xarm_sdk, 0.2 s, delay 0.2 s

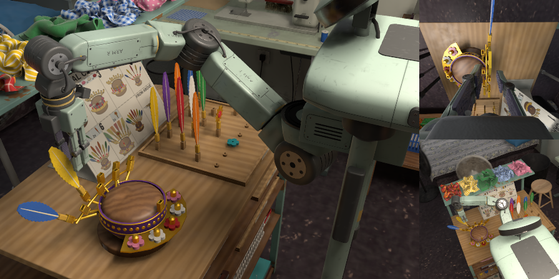R 681 252 259, 3 -8 -100, 100 -1 3, 30. Base. Camera 54 896 874, 35 -76 -56, -91 -42 1
arm.set_servo_cartesian([681.3, 252.3, 259.0, 178.5, 4.8, 89.3])
arm.set_gripper_position(212)
base.move(0.0, 0.0, 0.0)

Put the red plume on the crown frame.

arm.set_servo_cartesian([655.9, 195.7, 261.5, 178.3, 4.8, 89.4])
